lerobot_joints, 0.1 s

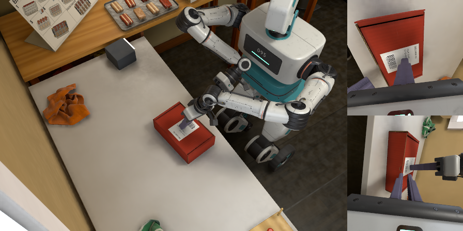R joints 115 7 -115 135 -137 99 43, 448 -32 105, 90 1 -43, 43 0 90, 14. L joints 109 18 -104 85 100 -60 -26, 562 -18 88, 31 -31 -90, 95 1 32, 0. Torso joints 227. Base. Camera 1054 610 1388, -32 -45 -84, -78 62 -3
{"right_j1.pos": 115.3, "right_j2.pos": 6.8, "right_j3.pos": -114.9, "right_j4.pos": 135.5, "right_j5.pos": -137.2, "right_j6.pos": 99.5, "right_j7.pos": 43.1, "right_grip.pos": 11, "left_j1.pos": 109.2, "left_j2.pos": 18.5, "left_j3.pos": -104.2, "left_j4.pos": 85.4, "left_j5.pos": 99.8, "left_j6.pos": -59.7, "left_j7.pos": -25.6, "left_grip.pos": 0, "t1.pos": 227.4, "forward.pos": 0.0, "left.pos": 0.0, "turn_left.pos": 0.0}

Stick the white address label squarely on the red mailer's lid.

{"right_j1.pos": 115.5, "right_j2.pos": 6.6, "right_j3.pos": -114.8, "right_j4.pos": 135.4, "right_j5.pos": -136.7, "right_j6.pos": 99.4, "right_j7.pos": 43.2, "right_grip.pos": 11, "left_j1.pos": 109.7, "left_j2.pos": 18.4, "left_j3.pos": -103.9, "left_j4.pos": 85.1, "left_j5.pos": 100.7, "left_j6.pos": -60.8, "left_j7.pos": -26.1, "left_grip.pos": 0, "t1.pos": 226.9, "forward.pos": 0.1, "left.pos": 0.0, "turn_left.pos": 0.0}
